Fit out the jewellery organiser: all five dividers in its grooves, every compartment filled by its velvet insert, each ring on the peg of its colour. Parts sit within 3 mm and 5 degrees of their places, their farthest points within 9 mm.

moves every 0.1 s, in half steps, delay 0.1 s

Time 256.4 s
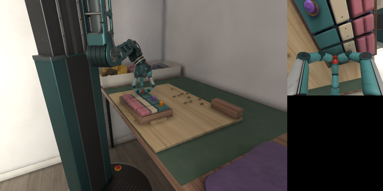C523 R498581452499600500408499539015t500484634i514508635m486508635e464522396

Ri487494490m514493490
Ri487494490m514493490
Ri487494491m514493490
Rt500506497i490496493m511494493
Rt500502499i496498498m504498498
Rt500499500i501500500m499500500
Rt500499500
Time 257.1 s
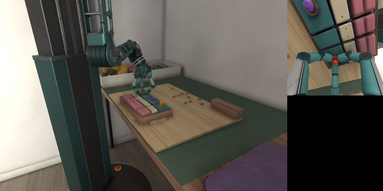C523 R498582452499600500408499539016t500484635i514508635m485508635e464522396

Rt500498500i502501500m498501500
Rt500498499i502501499
Rt500494501i505503500m495503500
Rt500488502i510506501m490506501
Rt500485505i514508506m486508506
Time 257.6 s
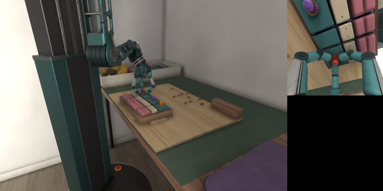C523 R498582452499600500408499539025t500479635i518510635m482511636e464522396

Rt500485509i514508510m487508510
Rt500490509i510506510m490506510
Rt500493507i507504507m491505508
Rt500493505i507504506m491505507
Rt500491504m490506506
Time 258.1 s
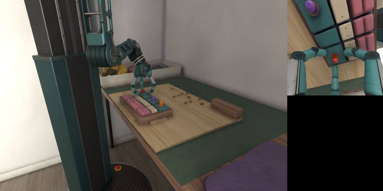C523 R498580453500600500408500539052t500465644i530517644m471517644e464522396

Rt500495500i508505504m490506505
Rt500495500i509505504m496502502
Rt500498498i510506504m502499499
R497514497m504498498
Rt500501499i511507504m503498498
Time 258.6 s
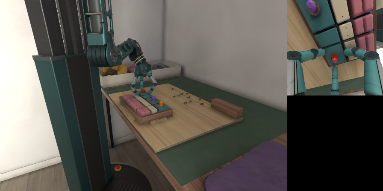C523 R499580453499600500408499539062t500462643i531518646m463522649e464522397

Rt500499503i512507505
Rt500498504i513508504
Rt500498504i514508505
Ri514508504
R495512496t500498503i514508504
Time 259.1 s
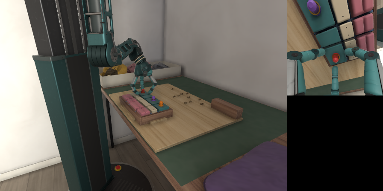C523 R499580453499600500408500539061t500462645i532519647m465520647e464522397

R495506496i515509504
R493490495t500497502i515509503
R494474493t500496502i515509503
R499458493t500498500i506503500
R502450490t500500499i493496498
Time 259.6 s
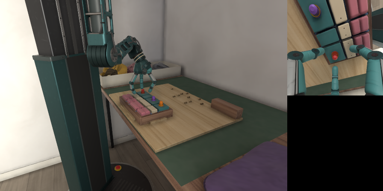C523 R498577452499600499408499539072t500459648i545526650m465520647e464523396

R506448481t500501499i489494497
R511448470
R511452463i495497499
R510458465
R506472474
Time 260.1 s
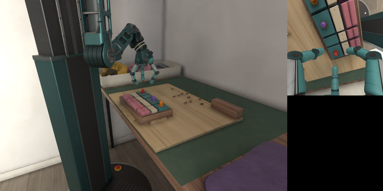C523 R500562446499600500408499539065t500459647i536521647m465520647e463522393

R504484486
hold
hold
hold
R500500500
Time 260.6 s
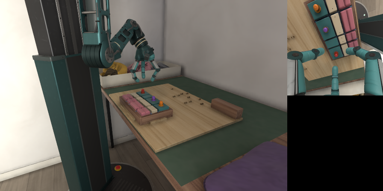C523 R501559443499600500408499539065t500459647i535520647m465520647e462522392

hold
hold
hold
hold
hold
